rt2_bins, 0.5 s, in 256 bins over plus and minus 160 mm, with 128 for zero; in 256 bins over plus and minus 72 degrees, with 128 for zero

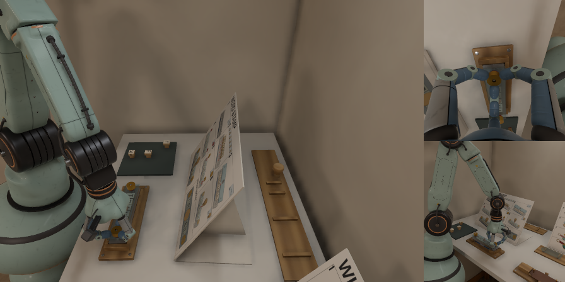R 170 -188 53, 0 0 -100, -73 68 0, 23, tips 0 -20 132, 17 9 133, -18 10 133. Base. Camera 331 -625 618, 14 81 -58, 99 -16 1

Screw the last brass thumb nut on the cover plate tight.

0 128 128 128 128 128 135 199 128 126 128 129 129 128 127 128 128 128 128 128
